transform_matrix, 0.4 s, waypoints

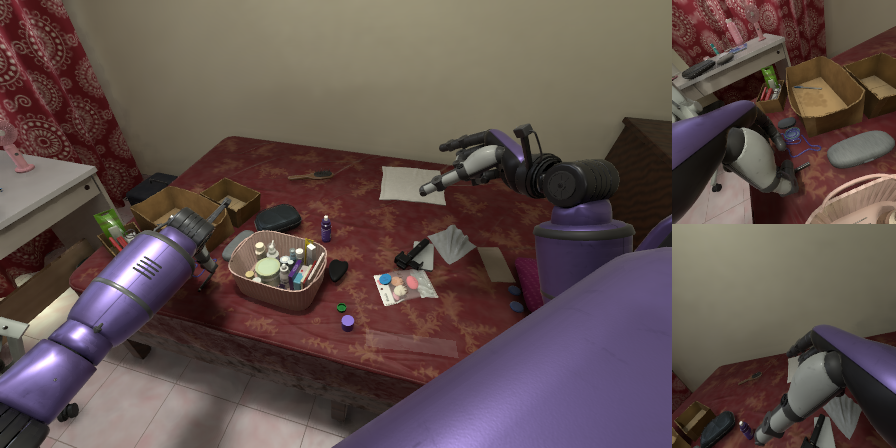R 651 -651 432, 73 41 -55, 55 -82 13, 122, tips 26 -19 216, 27 182 217, 10 76 130, -17 71 115, -37 68 105. L 972 1 81, 16 -21 -96, -74 -68 2, 12, tips 29 -55 196, 30 -109 198, 11 -76 130, -17 -71 116, -37 -69 104. Camera 142 -42 860, 66 -38 -65, -49 -87 1
right matrix: 0.398 0.554 0.731 0.651 0.400 -0.822 0.405 -0.651 0.826 0.131 -0.549 0.432; gripper: 0.122; thumb: 0.026 -0.019 0.216; index: 0.027 0.182 0.217; middle: 0.010 0.076 0.130; ring: -0.017 0.071 0.115; little: -0.037 0.068 0.105
left matrix: 0.655 -0.737 0.164 0.972 -0.708 -0.675 -0.207 0.001 0.263 0.019 -0.964 0.081; gripper: 0.012; thumb: 0.029 -0.055 0.196; index: 0.030 -0.109 0.198; middle: 0.011 -0.076 0.130; ring: -0.017 -0.071 0.116; little: -0.037 -0.069 0.104

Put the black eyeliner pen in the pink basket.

right matrix: 0.397 0.556 0.730 0.651 0.400 -0.821 0.408 -0.651 0.826 0.130 -0.548 0.433; thumb: 0.026 -0.018 0.216; ring: -0.017 0.070 0.116; little: -0.037 0.068 0.104
left matrix: 0.704 -0.707 0.070 0.972 -0.704 -0.707 -0.070 0.003 0.099 0.000 -0.995 0.029; middle: 0.011 -0.076 0.131; ring: -0.017 -0.070 0.115
